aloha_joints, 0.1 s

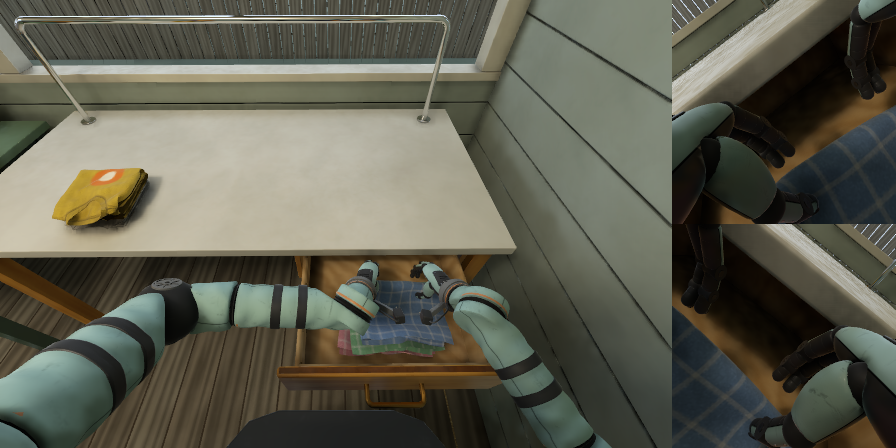R joints 3 25 -17 112 28 -58 44, 454 -198 752, 20 22 -96, 98 4 21, 35, tips 12 15 105, 18 63 106, 3 63 106. L joints 57 16 -82 90 22 -80 125, 454 -94 758, 17 -25 -95, -98 8 -20, 36, tips 12 -15 105, 18 -64 105, 3 -63 105. Torso joints 242. Base. Head 0 43. Camera 141 -1 1363, 64 0 -77, 0 -100 0
[0.998, 0.273, -1.428, 1.577, 0.389, -1.403, 2.175, 0.44, 0.012, -0.015, 0.105, 0.018, -0.064, 0.105, 0.003, -0.063, 0.105, 0.057, 0.442, -0.289, 1.954, 0.494, -1.014, 0.766, 0.44, 0.012, 0.015, 0.105, 0.018, 0.063, 0.106, 0.003, 0.063, 0.106, 0.242, 0.000, 0.000, 0.000, 0.000, 0.751]

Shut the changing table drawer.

[1.006, 0.298, -1.396, 1.695, 0.469, -1.521, 2.185, 0.48, 0.012, -0.014, 0.105, 0.018, -0.064, 0.105, 0.003, -0.065, 0.105, 0.018, 0.454, -0.267, 2.074, 0.510, -1.084, 0.795, 0.41, 0.012, 0.016, 0.105, 0.018, 0.063, 0.106, 0.003, 0.063, 0.106, 0.243, 0.000, 0.000, 0.000, -0.003, 0.752]
